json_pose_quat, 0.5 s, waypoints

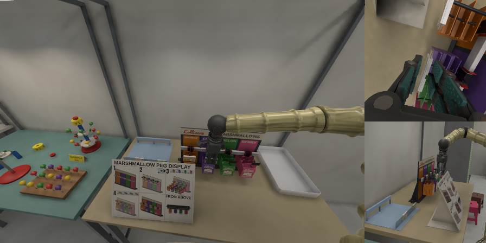R 579 -156 229, 3 0 -100, 99 -11 3, 24. Base. Camera 139 -1 760, 84 0 -55, 0 -100 0
{"arm": {"position": [0.579, -0.156, 0.229], "rotation": [0.012, 0.746, 0.665, 0.011], "gripper": 0.024}, "base": [0.000, 0.000, 0.000]}

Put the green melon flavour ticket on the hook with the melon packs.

{"arm": {"position": [0.582, -0.140, 0.266]}}
